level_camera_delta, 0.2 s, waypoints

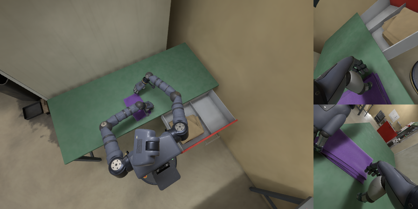R -148 1285 673, -9 99 9, -82 -2 -57, 68, tips 15 5 124, 21 88 125, 4 88 125, -12 89 121, -27 91 109. L -56 1315 484, -9 99 -7, -81 -11 -57, 32, tips 15 -23 125, 21 -71 125, 4 -71 125, -12 -71 122, -28 -73 109. Base. Camera 2183, 1 92 38, 100 -1 0

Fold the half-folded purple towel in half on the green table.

R500501500500501500501t500500500i500500500m500500500r500500500l500499500 L500493502500500500508t500505500i500496500m500496500r500496500l500495500 B500500500
